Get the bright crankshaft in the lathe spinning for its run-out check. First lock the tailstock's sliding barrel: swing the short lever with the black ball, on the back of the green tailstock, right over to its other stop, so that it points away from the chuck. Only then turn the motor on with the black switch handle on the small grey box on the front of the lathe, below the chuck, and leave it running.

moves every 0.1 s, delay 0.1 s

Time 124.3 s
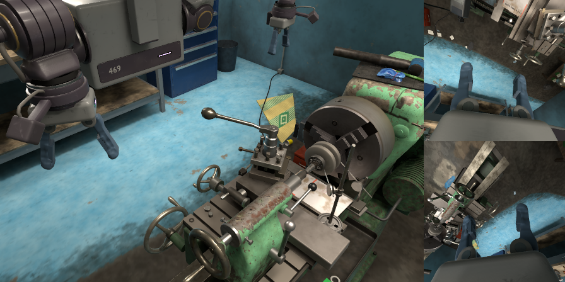C536 R452573338503600498403502476072e426510398 L551587487500600500437500422072e495503483

hold
B501504500
B504515500
B509531500
B512545501
B515554501
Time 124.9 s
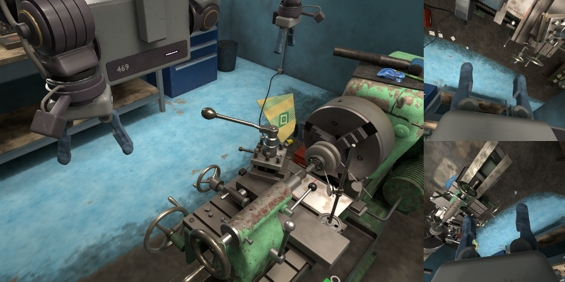C536 R459573342503600498403502476072e432510401 L558588490500600500437500422072e500503485

B516558501
B516557501
B514551501
B511539501
B507524500
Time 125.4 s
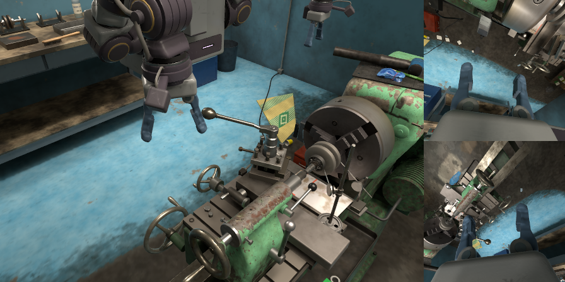C536 R486573356503600498403502476072e458510414 L584587504500600500438500422072e526503499

hold
hold
hold
hold
hold
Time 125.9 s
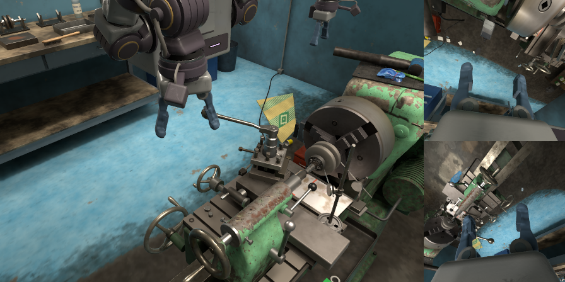C536 R489573357503600498403502476072e463510417 L587587506500600500438500422072e531503502

hold
R508503505501512499462
R516507510502525498500
R527513516504542496500
R534517521506555495500
R538520524507563495500
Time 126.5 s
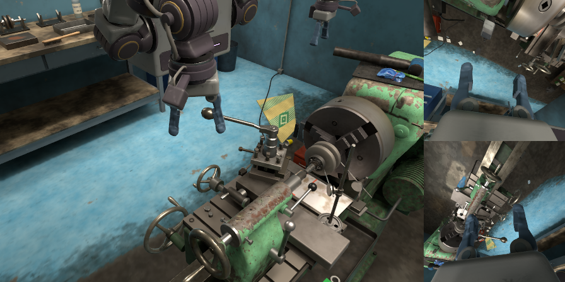C536 R494575360505600500400505502057e463510418 L587587506500600500438500422072e531503502

R540521525509567495500
R541522526510568496500
R541523525511568496500
R541524525512568497500
R540525525513568497500
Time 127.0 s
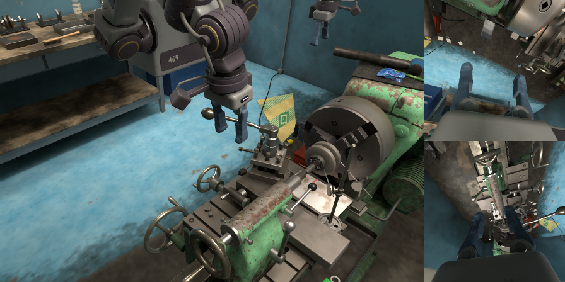C536 R509583369512599504438504578034e463511417 L587587506500600500438500422072e531503502

R539526524514568498500
R539527524515568499500
R538528523516568499500
R538530523517567500500
R537531522518567500500
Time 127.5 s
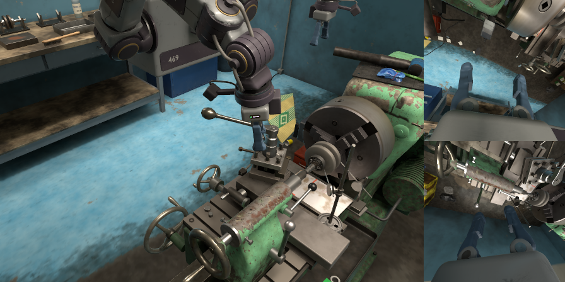C536 R524594379520598508522488597034e465515411 L587587506500600500438500422072e531503502

R537532521520567501500
R536533521521567501500
R535534520522566502500
R534535520522566502500
R534536519523566503500
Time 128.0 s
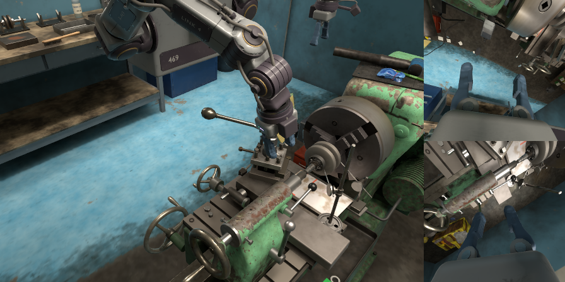C536 R538606387527595513586470541034e470525404 L587587506500600500438500422072e531503502

R533537518524565504500
R532538518525565504500
R531540517527564505500
R530541517527563505500
R530542515527560505500
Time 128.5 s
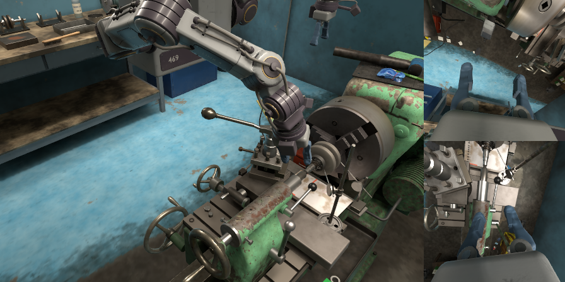C536 R552622394535592518581480446034e479543398 L587587506500600500438500422072e531503502

R529542515525554505500
R528543514520538502500
R526543514513522498500
R522539512507509496500
R517531509503503496500
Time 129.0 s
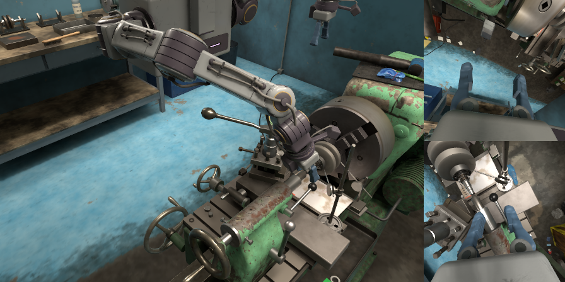C536 R561636399541589521546500411034e484557398 L587587506500600500438500422072e531503502

R512520506
R507511503500500498500
hold
R501502500500500499500
hold
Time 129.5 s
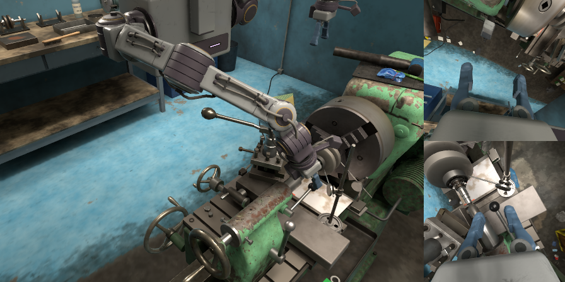C536 R565643401544587522545500411034e488565401 L587587506500600500438500422072e531503502

hold
R504510502
R509520505
R513530507
R514532508
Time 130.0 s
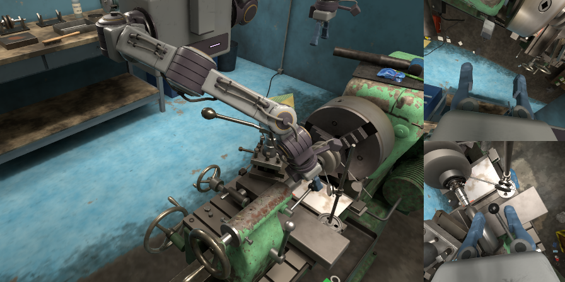C536 R566646402544587523545500411034e489567402 L587587506500600500438500422072e531503502

R511527507
R509520505500500500474
R506512503
R503507502
hold
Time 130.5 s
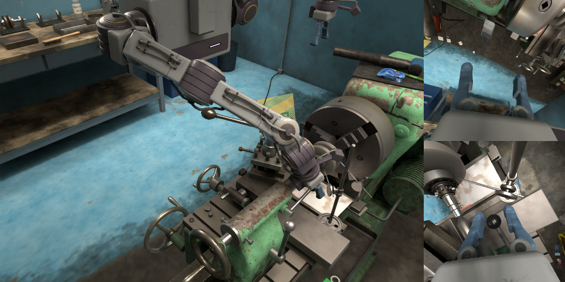C536 R570654404544587523545500411030e494577410 L587587506500600500438500422072e531503502

hold
hold
hold
hold
hold
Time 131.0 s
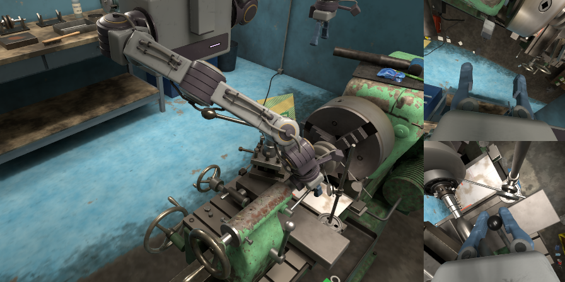C536 R570655404544587523545500411016e494578411 L587587506500600500438500422072e531503502

R498489497499497499500
R495477494498494499500
R487461488498489498500
R479448480496485497500
R468446470496482497500
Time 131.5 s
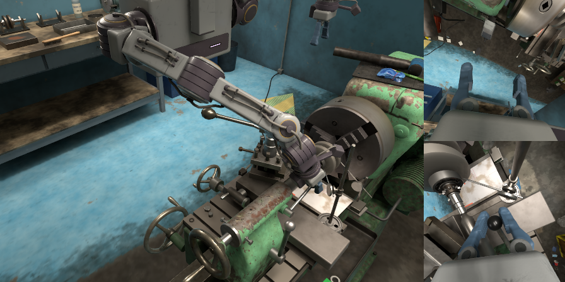C536 R568648403544586526552499415016e491571405 L587587506500600500438500422072e531503502

R459450461495481497500
R451461453495483498500
R445474447496487499500
R443490444495492501500
R443505445495496504500
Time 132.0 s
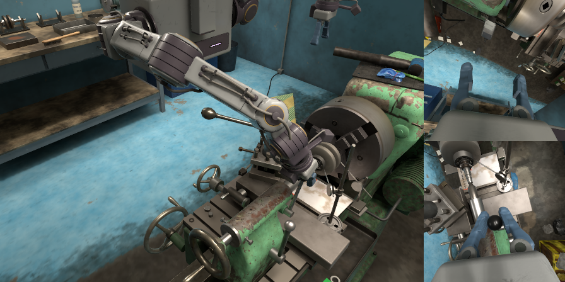C536 R556633391542586531567494426016e481559395 L588587507500600500438500422072e531503502

R449517451495498505500
R458523460496500505515
R472520472497500504500
R483515483
hold
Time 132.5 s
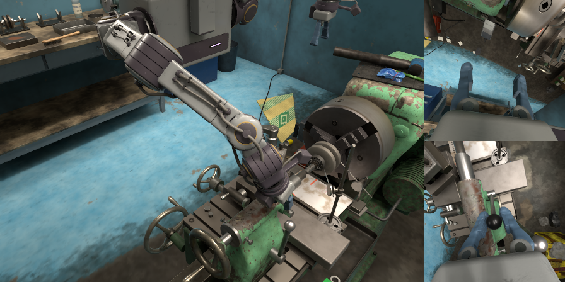C536 R539638376537589527569493428019e472557390 L587588506500600500438500422072e531503502

hold
hold
R501498501
R508487507
R515475514500500499500
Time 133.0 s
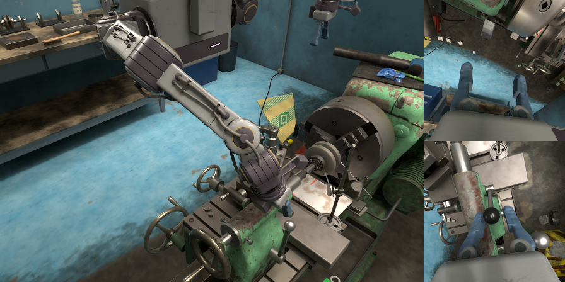C536 R539639375537589527569493428031e472558389 L587587506500600500438500422072e531503502

R519472517
R517477516501500499469
R511487511
hold
R500500500
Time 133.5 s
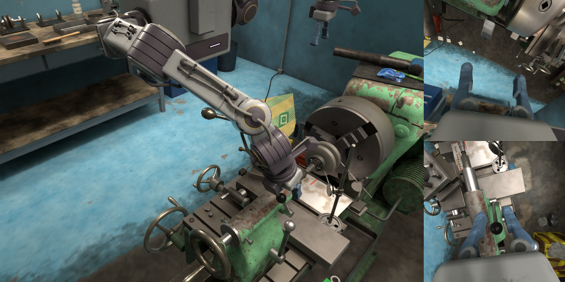C536 R544631380538589527569493428023e474553391 L587587506500600500438500422072e531503502

R494504495
R486510487499500501500
R479516480498500502500
R472524474497501504500
R467534468496501505500
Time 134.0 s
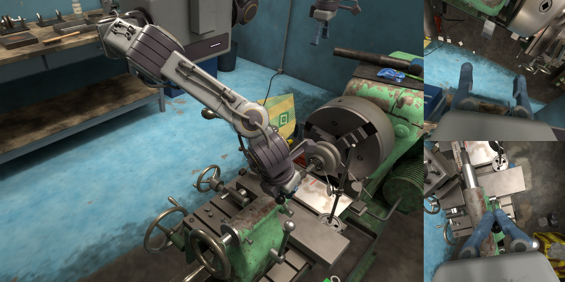C536 R542632378537589527569493428000e473554391 L587587506500600500438500422072e531503502

R468539470495501505500
R472541473495501505500
R477538478
R481534482496501504500
R485526485
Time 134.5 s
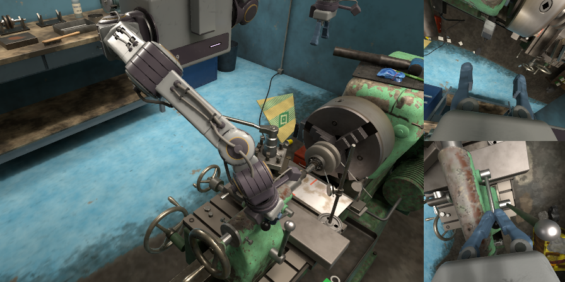C536 R534645370534591524569493428000e472561389 L587587506500600500438500422072e531503502

R487519487
R491512490
hold
hold
R494508494
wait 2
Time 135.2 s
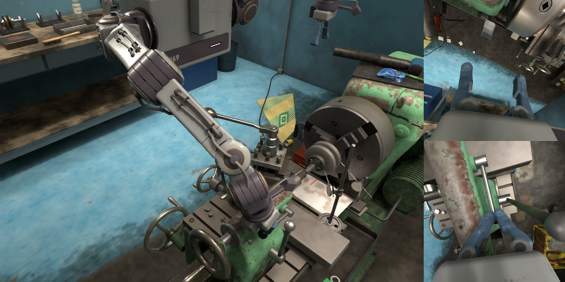C536 R532649368532592523569494428000e472565389 L587587506500600500438500422072e531503502

R494494494498504500500 L497515505498501498462
R494479495499507500500 L494531511496501496500
R493461496500511499500 L492549517494502494500
R497444503501513497540 L492558522493502492500e537508501
R494437506501514497540 L492563524492503491500e550513505
R490437508502514497540 L490565524492502491500e560521505
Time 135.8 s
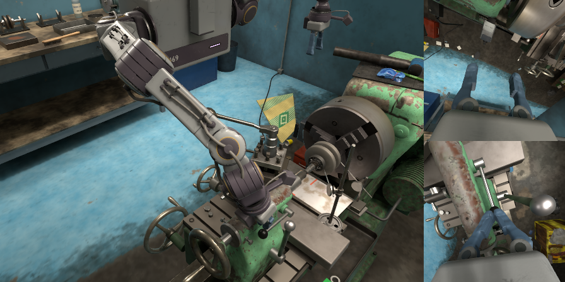C536 R530641367535592519562493422000e467557387 L586599510505600494436499423051e537504502

R490448509502511498540 L491555521494501492500e563543473
R491462509502509498540 L493541516495501494500e561573438
R492473508501506499540 L496529511497501495500e556607418
R493479506501505499540 L499521507497501495500e547614433
R493482506501504499533 L500519505497502495500e537597462
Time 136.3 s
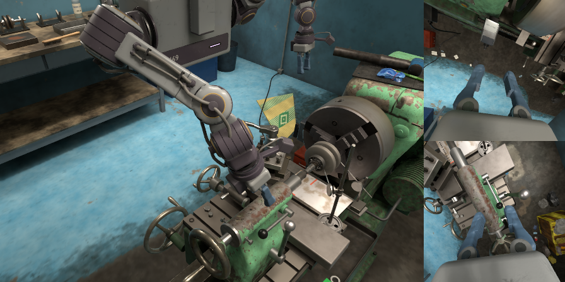C536 R526622370541590515550492414039e456544386 L583619517513598486435498424034e560522490

R493483506501504499500 L500519505497502496500
R491480508501505499500 L499524507496501495500
R483472515501508499500 L497538512495501494500e534520535
R475466521502511498500 L495552515493502492500e544515559
R470467526502512498500 L494562517492503491500e547516581
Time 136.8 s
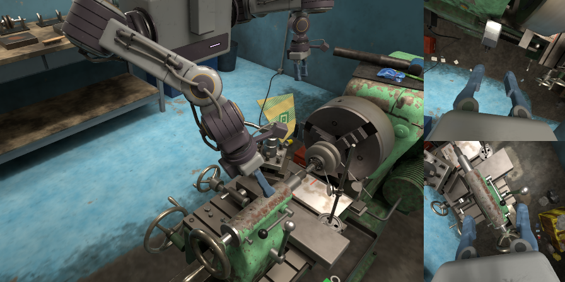C536 R523615372543589513544492410072e449539387 L583627520518597482433499426034e572548483

R471473525502511498500 L494567516492503491500e542521596
R480483518 L496569514491503490500e532532604
L498570512491503490500
R495497504 L501570509491503490500
L504568507492502490500
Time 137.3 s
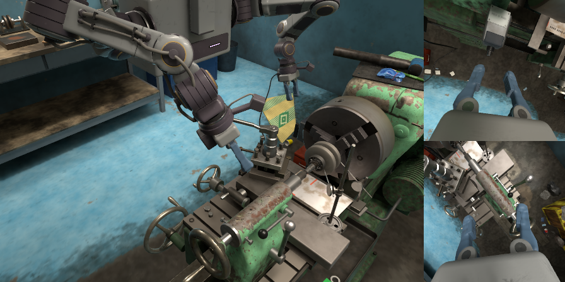C536 R514605380546588509532493405072e434534389 L580656526528591469429498429034e588563523

L507563503493501490500
L508552501494501491500
L507534500
hold
hold
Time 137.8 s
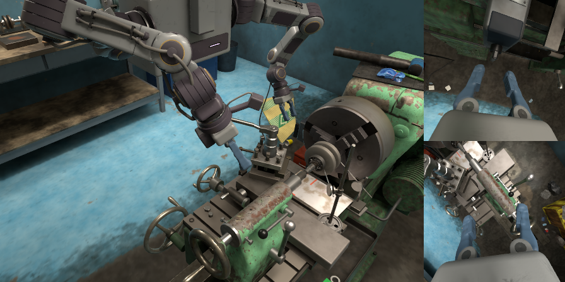C536 R513605380546588509532493405072e433534389 L583677527537584461428500431034e584580537

hold
hold
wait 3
L499501499
hold
hold
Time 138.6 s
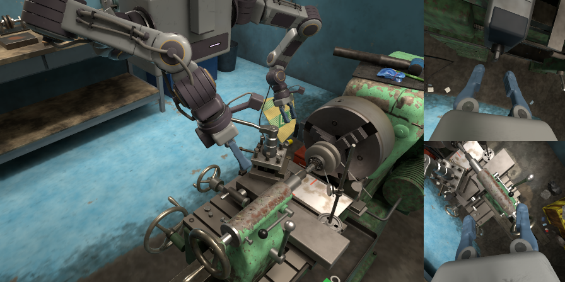C536 R513605380546588509532493405072e433534389 L583677527538584461428500431034e584580537

hold
L505511494
L510522488
L514532484
L515535482
L513529486
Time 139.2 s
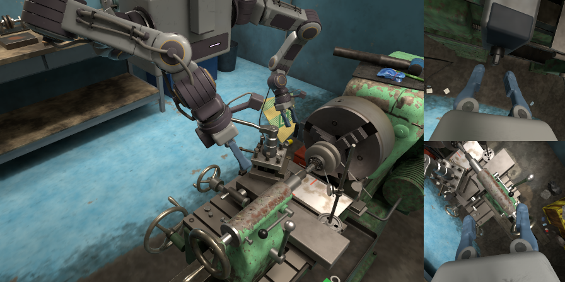C536 R513605380546588509532493405072e433534389 L585683524538584460428500431034e584584535

L510521489500500500466
L506513494
L503507497
hold
hold
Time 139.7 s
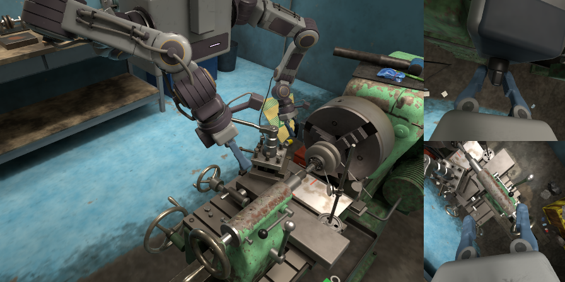C536 R513605380546588509532493405072e434534389 L589691520538584460428500431020e582589532

R500500500
hold
hold
hold
hold
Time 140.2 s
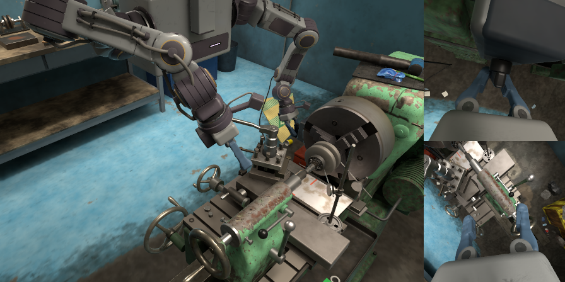C536 R514605381546588509532493405072e434534389 L589691521538584461428500431011e582589532

L496500496495500505500
L495500495490500510500
L493499493485500516500
L492499492483500519500
L492498492481500520500
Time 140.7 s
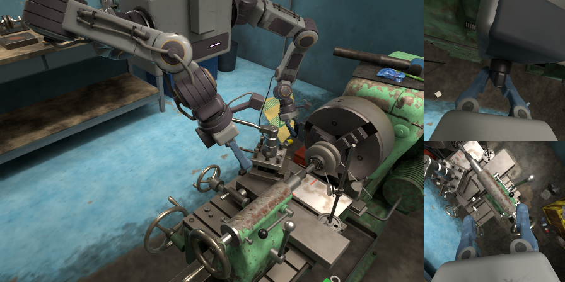C536 R514605381546588509532493405072e434534389 L589691520532583455428490431011e582590533

L492498492481500520500
L492497492480500520500
L493497492480500520500
L493496492480500520500
L493496492480500520500e471532524
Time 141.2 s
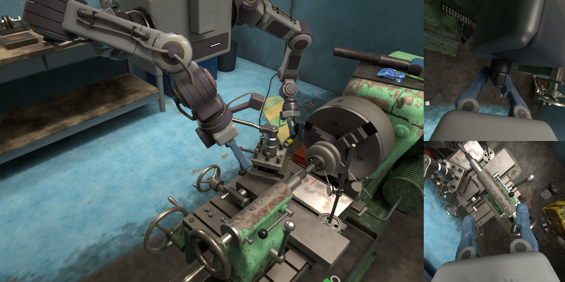C536 R514605381546588509532493405072e434534389 L586690518511575435435456438011e578595539

L494496491481500519500e463536526
L494496493483500516500e455540525
L496497496489500511500
hold
hold
